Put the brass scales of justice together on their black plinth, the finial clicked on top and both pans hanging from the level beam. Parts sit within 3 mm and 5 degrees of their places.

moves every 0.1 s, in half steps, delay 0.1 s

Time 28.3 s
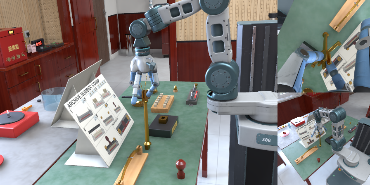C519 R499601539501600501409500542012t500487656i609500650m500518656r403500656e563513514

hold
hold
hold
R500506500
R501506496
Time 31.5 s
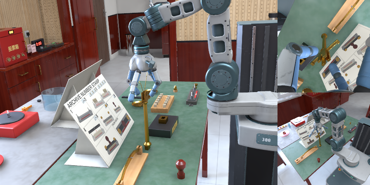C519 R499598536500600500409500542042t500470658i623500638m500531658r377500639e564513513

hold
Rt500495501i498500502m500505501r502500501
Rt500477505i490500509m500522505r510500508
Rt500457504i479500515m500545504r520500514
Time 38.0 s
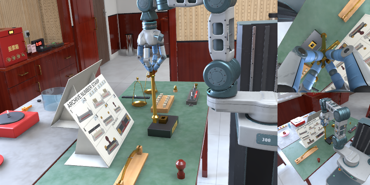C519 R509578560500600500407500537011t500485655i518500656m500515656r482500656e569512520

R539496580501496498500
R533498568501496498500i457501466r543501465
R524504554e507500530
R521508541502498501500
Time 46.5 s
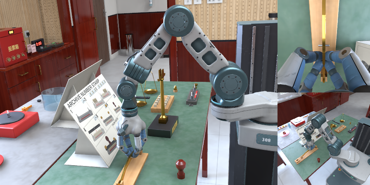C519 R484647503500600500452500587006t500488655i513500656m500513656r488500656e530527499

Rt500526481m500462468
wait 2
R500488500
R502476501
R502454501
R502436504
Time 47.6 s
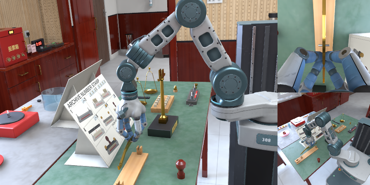C519 R485630507500600500452500587006t500488655i513500656m500513656r488500656e541519500

R522440583e540482540
R526442588500502500500e538486542
R526442591
R524442591
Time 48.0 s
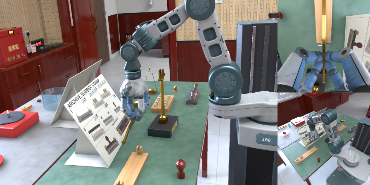C519 R490617523500600500453500588006t500488655i513500656m500513656r488500655e551515508

R522442590501502498500
R524444591
R525444589
R525442589500502500500
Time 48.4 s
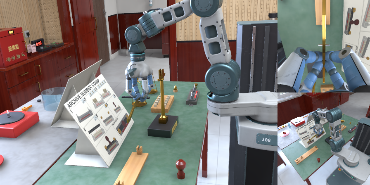C519 R495604543500600500454500589006t500488655i513500656m500513656r488500655e557514514

R525442589
R525444589t500526482i462499468r537499469
R524444591498502499500
R525444589
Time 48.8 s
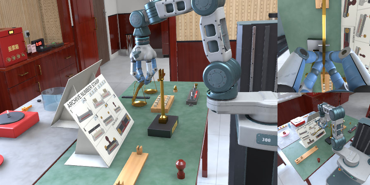C519 R500592562500600500454500589006t500488655i513500656m500513656r488500655e559514522

R527446586500502500500i462499468r537499469
R534450581i462499468r537499469
R548460569i462499468r537499469
R560474556500502500500i462499468r537499469
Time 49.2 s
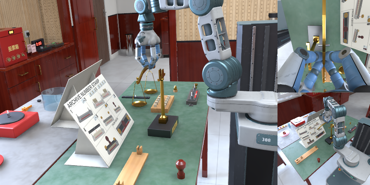C519 R506581580500600500455500590006t500488655i513500656m500513656r488500655e559515531

R565494537i462499468r537499469
R559510522i462499468r537499469e533494500
R540524510i462498467r537498469e524496498
R524528505i462498467r537498469
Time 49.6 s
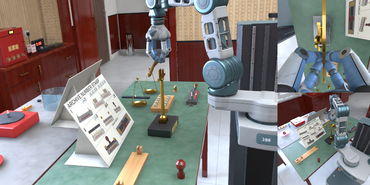C519 R519579589500600500456500590006t500488655i513500656m500513656r488500655e565514534

R509524502i462498467r537498469
R503516500i462498467m500462467r537498469
Ri462498467r537498469
Ri462498467r537498469
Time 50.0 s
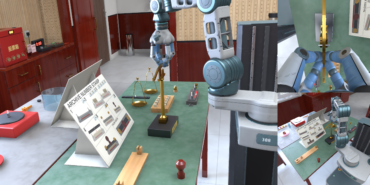C519 R522584590500600500456500590006t500488655i513500656m500513656r488500655e567514534

Ri462498467r537498469
Ri462498467r537498469
Ri462498467r537498469
R500500500500502500500i462498467r537498469
R500502500i462498467r537498469
R500504500i462498467r537498469
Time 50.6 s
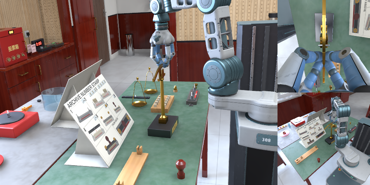C519 R522584590500600500457500590006t500488655i513500656m500513656r488500655e567514534

R500506500500502500500i462498467r537498469
R502508501i462498467r537498469
R500508500i462498467r537498469
R500508500t500525483i462498468r537498469
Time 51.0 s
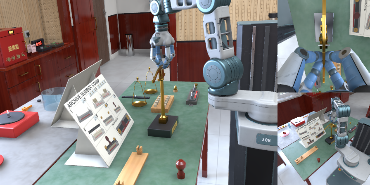C519 R522586590500600500458500591006t500488655i513500656m500513656r488500655e566514534

R500510500i462498468r537498469
R500510500i462498468r537498469
R501508498t500526482i462498467r537498469
R501508498i462498467r537498469
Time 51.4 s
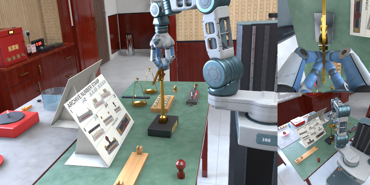C519 R522588590500600500458500591006t500488655i513500656m500513656r488500655e566514534

R500508500i462498467r537498469
R500510500t500525483i462498467r537498469
R500510500i462498467r537498469
R500508500i462498467r537498469
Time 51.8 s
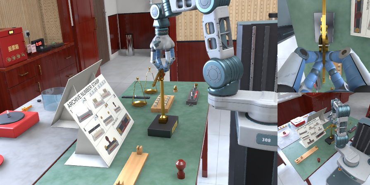C519 R522590590500600500458500591006t500488655i513500656m500513656r488500655e566514534

R500508500i462498467r537498469
R501506498i462498467r537497468
R501504498i462498467m500462468r537497469
R500502500i462497467r537497469
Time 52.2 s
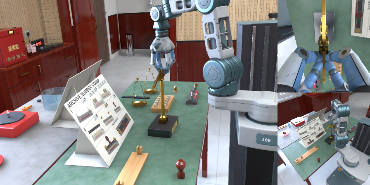C519 R522592590500600500458500591006t500488655i513500656m500513656r488500655e566514534

Ri462497467r537497469
Ri462497467r537497469
Ri462497467r537497469
R500498500i462497467r537497469
Ri462497467r537497469
Ri462497467r537497469
Ri462497467r537497469
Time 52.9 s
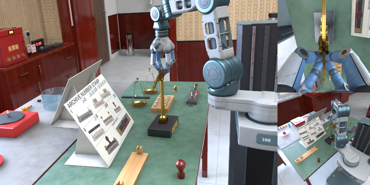C519 R522592590500600500458500591006t500488655i513500656m500513656r488500655e565514534

R500500500t500522486i466497473m500467474r533497475
Rt500510495i484499491m500485491r515499491
Rt500499500i501500500m500501500r499500500
Rt500497500i503500500m500503500r497500500
Rt500496500i504500500m500504500r496500500
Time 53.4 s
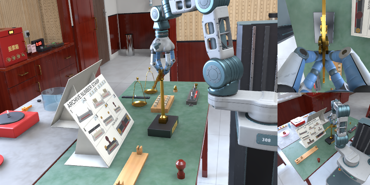C519 R522592590500600500458500591010t500486656i515500656m500515656r486500656e565514534

Rt500489500i511500500m500511500r489500500
Rt500487501i513500501m500513501r487500501
Rt500490501i509500501m500509501r490500501
Rt500497501r496500501
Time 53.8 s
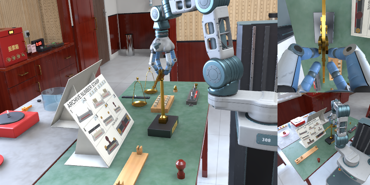C519 R522592590500600500458500591033t500474657i526500657m500526657r475500657e565514534

R500490500
R501476498
R501456498
R500440500
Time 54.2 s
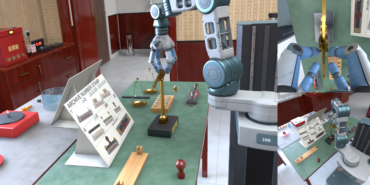C519 R522589590500600500458500591036t500473657i528500657m500528657r473500657e566514534

R500442500
R500458500
R500476500
hold
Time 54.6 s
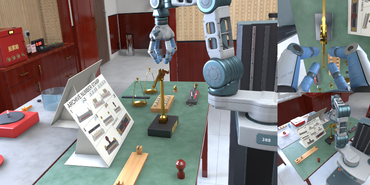C519 R522578590500600500458500591036t500473657i528500657m500528657r473500657e567513533

hold
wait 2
B499500500
B494500499
B485500498
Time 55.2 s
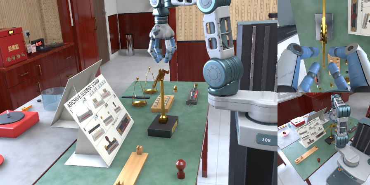C519 R522578590500600500458500591036t500473657i528500657m500528657r473500657e567513534

B476500498
B468500497
B460500495
B453500494
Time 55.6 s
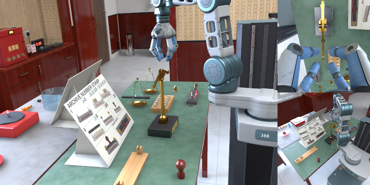C519 R525578600500600500458500591036t500473657i528500657m500528657r473500657e569513543

B447500494
B442500494
B437501493
B434501493
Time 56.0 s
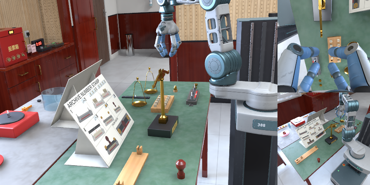C519 R532578624500600500460500592036t500473657i528500657m500528657r473500657e575513566

B432500494
B431500495
B431501492
B433501492
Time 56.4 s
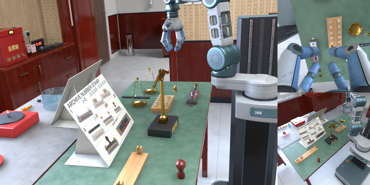C519 R542578654500600500462500592036t500473657i528500657m500528657r473500657e584514596

B435500494
B439500496
B444500494
B450500494
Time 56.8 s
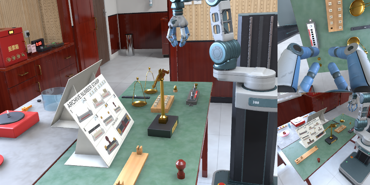C519 R553578684500600500464500593036t500473657i528500657m500528657r473500657e593514624

B456500495
B463500496
B471500497
B480500498
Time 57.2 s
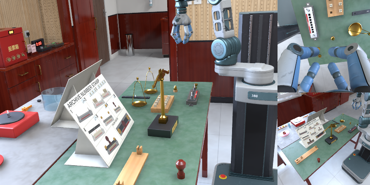C519 R561578706500600500465500594036t500473657i528500657m500528657r473500657e601514647

B489500499
hold
hold
R497510500
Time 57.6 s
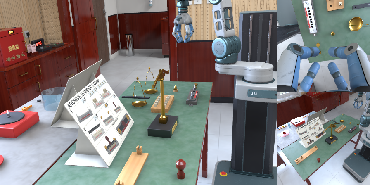C519 R563578710500600500466500594036t500473657i528500657m500528657r473500657e602514650

R495526504
R490550507
R484568508
R481588511
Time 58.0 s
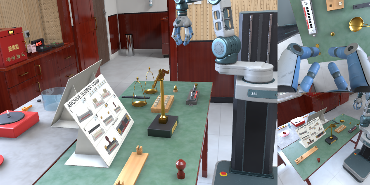C519 R561583710500600500465500594036t500473657i528500657m500528657r473500657e601514650

R479598514
R477604513
R477604513
R479604514
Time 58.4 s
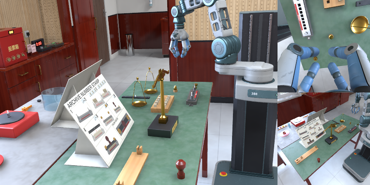C519 R557604713501600499465501594036t500473657i528500657m500528657r473500657e595516657

R478604516
R479604514
R479602511
R483590509
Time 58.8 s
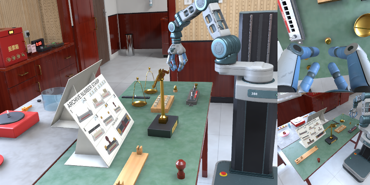C519 R552626716501600499465501594036t500473657i528500657m500528657r473500657e587523666

R490574507
R495552504
R499532502
hold
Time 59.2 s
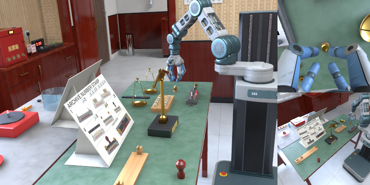C519 R550643717501600499465501594036t500473657i528500657m500528657r473500657e581530674

R500502500
hold
hold
R498508499
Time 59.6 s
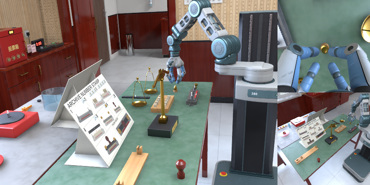C519 R550644718500600500465500594036t500473657i528500657m500528657r473500657e581531674

R498516499
R497524498
R496532499
R497534500
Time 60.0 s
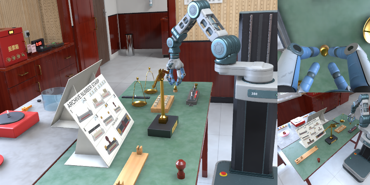C519 R549648717500600500465500594036t500473657i528500657m500528657r473500657e579532675

R500534500t500506500i495500500m500495500r505500500
R500526500t500512500i489500500m500489500r511500500
R500518500t500512500i488500500m500489500r511500500
R500510500t500508500i488500500m500488500r512500500
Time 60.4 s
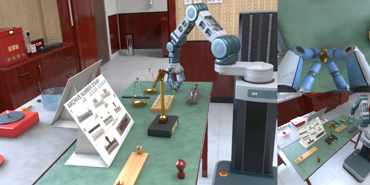C519 R549654717500600500465500594021t500481658i521500657m500521657r479500657e577536678

Rt500503500i495500500m500495500r505500500
Rt500506497i492500496m500492496r508500496
Rt500518489i474500483m500474483r525500483
Rt500528480i460500468m500460468r539500469
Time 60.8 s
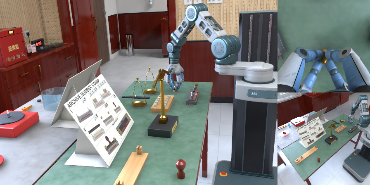C519 R549655717500600500465500594014t500485658i517500658m500518658r484500658e577536678

Rt500530479i457500464m500457464r542500465
hold
hold
R501488498
R501476498
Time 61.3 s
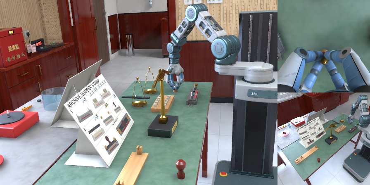C519 R549655717500600500465500594011t500486657i515500657m500516657r485500657e577536678

R499456494
R496440489
R489430474
R484430458e515458454
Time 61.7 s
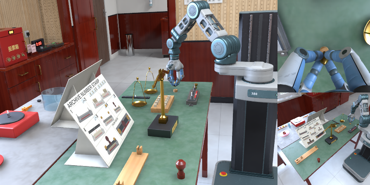C519 R548647716500600500465500594011t500486657i515500657m500516657r485500657e579532674

R479438436
R472448421
R468452407
R466452406
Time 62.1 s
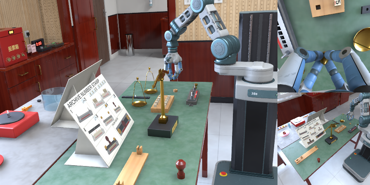C519 R544633704500600500465500594011t500486657i515500657m500516657r485500657e582523661

R468454407
R466454406
R466454406
R466452406
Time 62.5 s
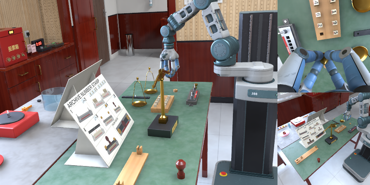C519 R537623684500600500465500594011t500486657i515500657m500516657r485500657e583518645

R468454407
R468454407
R468454407
R466452406
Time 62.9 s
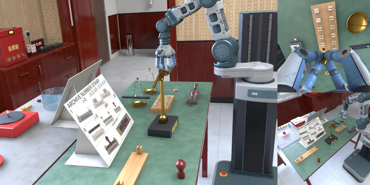C519 R530613664500600500466500594011t500486657i515500657m500516657r485500657e586515632

R465452408t500528480
R465454408
R468454407
R469454406
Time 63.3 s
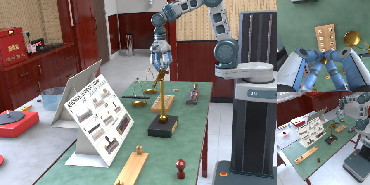C519 R523603644500600500466500594011t500486656i515500657m500516657r485500657e587514621

R473454407e500500470
R479454406
R490454404
R498456400
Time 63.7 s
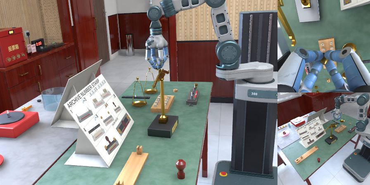C519 R517593624500600500466500594011t500486656i515500657m500516657r485500657e587514614

R504456400
R507456402
R507454402
R507458405
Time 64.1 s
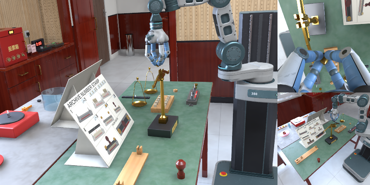C519 R517584602500600500465500594011t500486656i515500657m500516657r485500657e589514605

R506470416
R505484431t500528481i458500464m500457463
R504500452
R502512471
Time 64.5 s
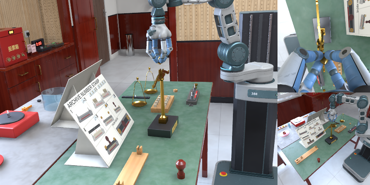C519 R519577583500600500465500594011t500486656i515500657m500516657r485500657e589515597

R501516488
R500514497
R500508503
hold
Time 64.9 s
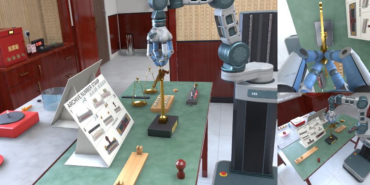C519 R519580580500600500465500594011t500486656i515500657m500516657r485500657e589515596

R500500500
hold
hold
R500500500
R502502501
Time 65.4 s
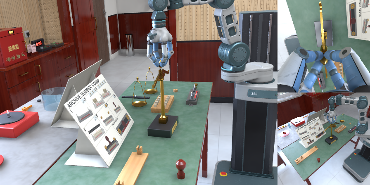C519 R519580580500600500465500594011t500486656i515500657m500516657r485500657e589515597

R500504503
R500506503
R502508501t500527482r541500465
R500508500
